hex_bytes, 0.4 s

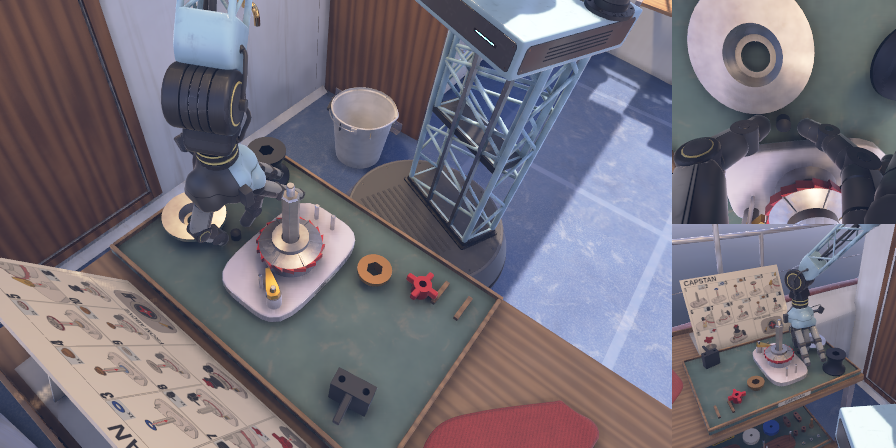R -130 656 492, 2 100 5, 70 -5 71, 29, tips 0 -27 176, 30 125 157, 0 25 178, -30 123 159. Camera 699, 5 79 61, 100 -7 0

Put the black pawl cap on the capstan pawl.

8047F984A800800800CD7800800800800800800800800800800800800
